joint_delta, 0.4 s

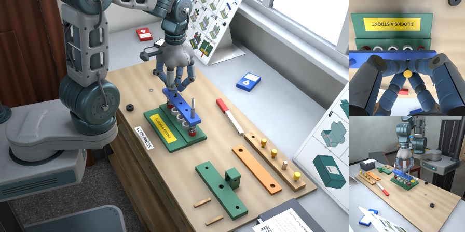R joints 17 -45 0 123 0 57 -27, 479 92 145, 0 0 -100, 57 82 0, 11, tips 0 -13 157, 15 0 156, 0 16 157, -15 0 157. Torso joints 541. Base. Camera 217 -792 826, 21 72 -66, 96 -29 -2

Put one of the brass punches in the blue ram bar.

R498498495503500503505489t500508497i488501494m500486493r511501495 B500500500
